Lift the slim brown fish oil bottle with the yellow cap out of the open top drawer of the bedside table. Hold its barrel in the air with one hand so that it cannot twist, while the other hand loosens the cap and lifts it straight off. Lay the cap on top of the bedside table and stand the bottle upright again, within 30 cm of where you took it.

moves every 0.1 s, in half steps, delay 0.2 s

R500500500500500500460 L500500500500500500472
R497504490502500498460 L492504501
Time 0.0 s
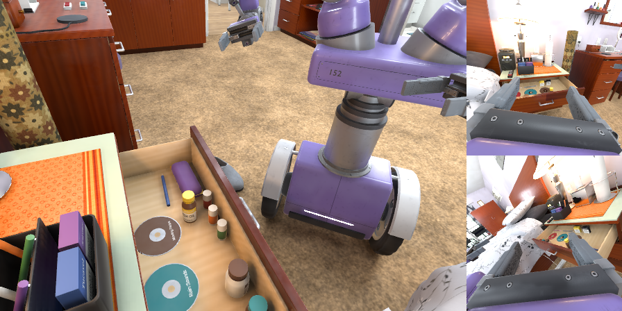C538 R505557455479507403409536522094e507479501 L587551363401507488489513599094e665475361

R493510475504498497460 L482508502500502498500
R484520450509496493500 L462518501503502496500
R476530422515494490500 L441528500503502494500
R471538401520492488468 L427536501505504493500
R468544393522492487500 L419538502505504493500
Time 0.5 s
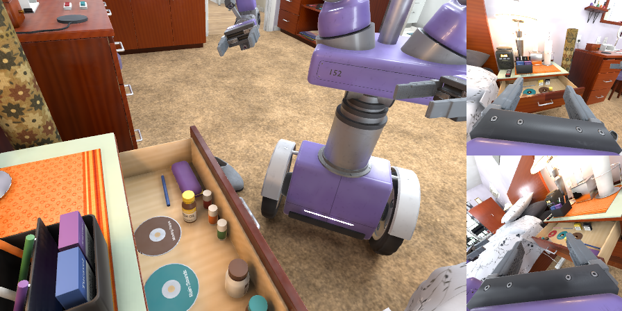C538 R502561445482514403411539522070e504478494 L579555363401509489491512599067e659479359

R466548391524492485500 L417540503503504492500
R466550391528492486500 L417540503503504490500
R468550391530492486500 L417540501505504491500
R468552393532494486500 L417540501505504493500
R467556395538496487500 L419540503505504493500
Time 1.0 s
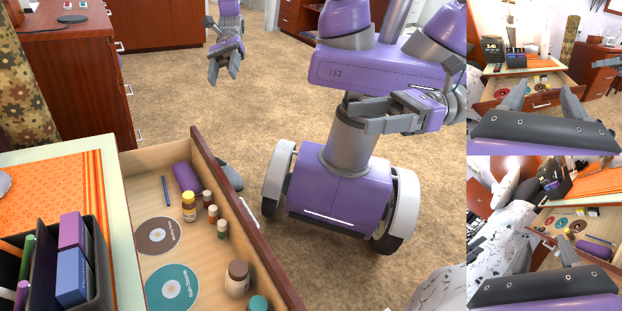C538 R494574415493538408414545525052e499477475 L557566364402517494496508600066e642487355

R467558399542496489500 L419538503503504492500
R468560403546496490500 L417538501503504490500
R470564407550496490500 L417540501505504491500
R474560420551496495500 L423538502505504493500
R476552438549498498500 L431534501503502494500
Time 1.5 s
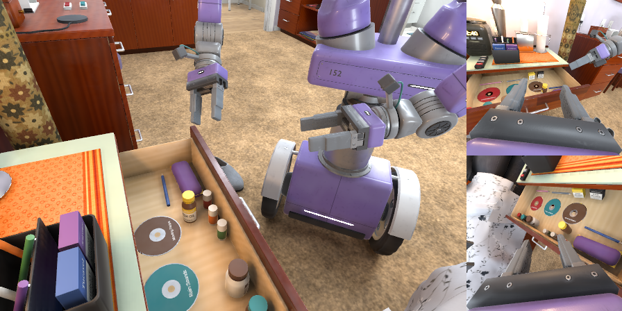C538 R485590388503570429417542538052e497478451 L534576364403524499500504600066e625496356

R478546451544502500500 L437530502503502494500
R481546457544502502500 L439530502503504492500
R483546461546500502500 L439530500503504492500
R484544468550500503500 L449524501503502494500
R485542474552502505500 L464518501
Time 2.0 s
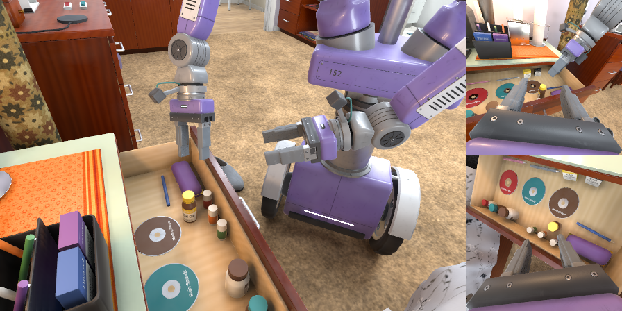C538 R480603374504593464417523550052e509484417 L516585364404529504504501600066e613505359

R488536480546502506500 L480510499500500498500
R493528489536502505500
R496516497522502503500 L498500500
R500508500510500501500 L500500500
hold
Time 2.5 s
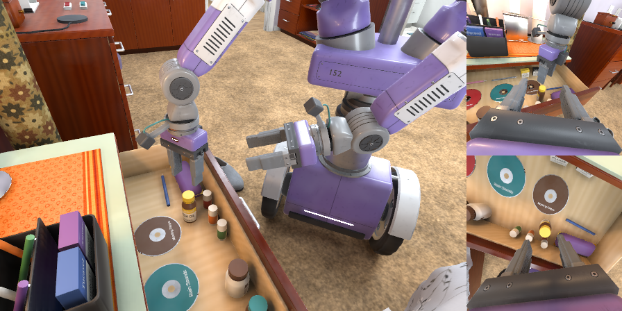C538 R477611369500600499417501555052e527502394 L511587365405531504505500600066e610508361

hold
R500500500500500500497
R500508500
R500520502
R500536502
R500548502
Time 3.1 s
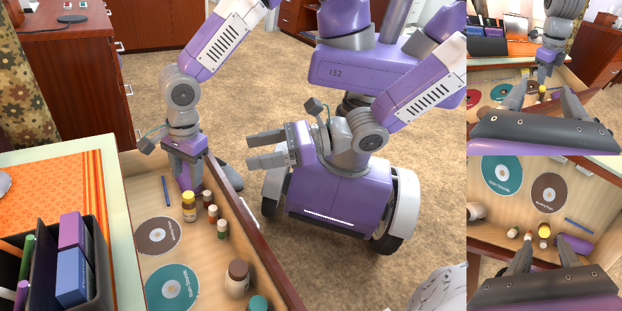C538 R477614369500600500416500555049e527504394 L511587365405531504505500600066e610508361

R500552500498502500500
R500550502
R500538500
R500526500
R500512500500500500500
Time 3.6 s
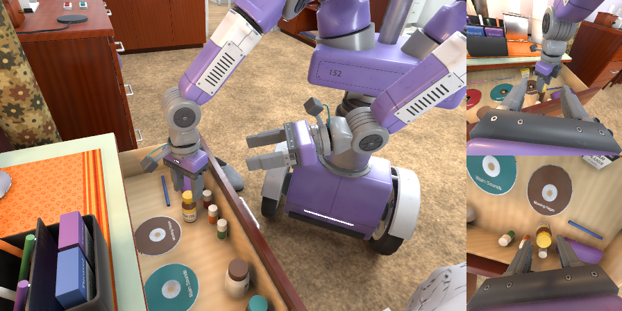C538 R477626369500600500417500556049e524515394 L511587365405531504504500600066e610508361

R500504500
hold
R500500500500500500460
R500500500500500500460
R500500500500500500460
hold
R500500500500500500460
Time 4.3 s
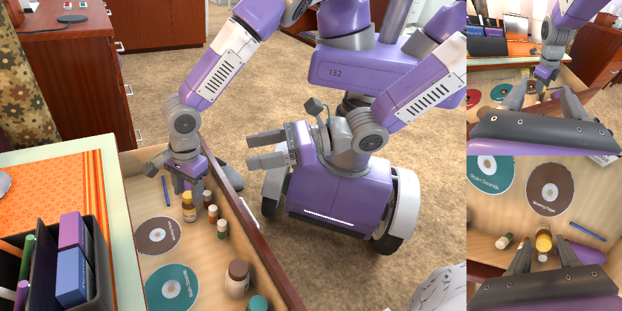C538 R477628369500600500417500556044e524516394 L511587365405531504505500600066e610508361

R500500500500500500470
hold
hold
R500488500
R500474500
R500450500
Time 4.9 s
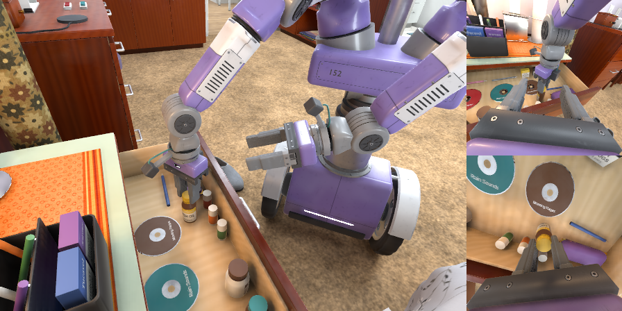C538 R477627369500600500417500556029e524515394 L511587365405531504505500600066e610508361

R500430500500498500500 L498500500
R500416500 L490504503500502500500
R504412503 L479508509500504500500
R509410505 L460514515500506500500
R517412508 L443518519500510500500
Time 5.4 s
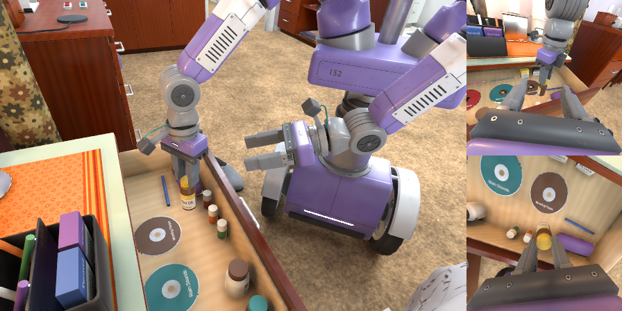C538 R477608370500600499417500555030e527499394 L509588365405531506506500600066e608509362

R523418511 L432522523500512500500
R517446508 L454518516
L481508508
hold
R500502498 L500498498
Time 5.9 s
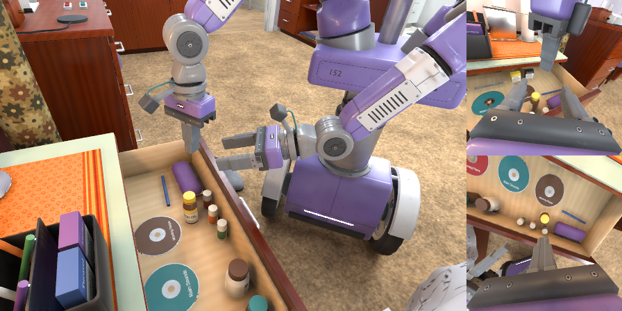C538 R481591372500600499417500555000e533484396 L496593370406531512513500599066e601518367

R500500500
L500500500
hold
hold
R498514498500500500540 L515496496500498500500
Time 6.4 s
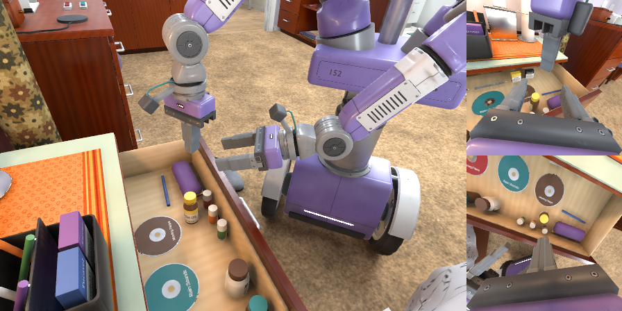C538 R481592371500600500417500555000e532484396 L496593369406531512512500599066e601518367

R497532496500500500540 L532490490500496500500
R495556493500500500540 L553482481500492500500
R493574493500500500540 L566476476500490500500
R491584493500500500540 L557480479500490500500
R491586491500500500538 L540486485500494500500
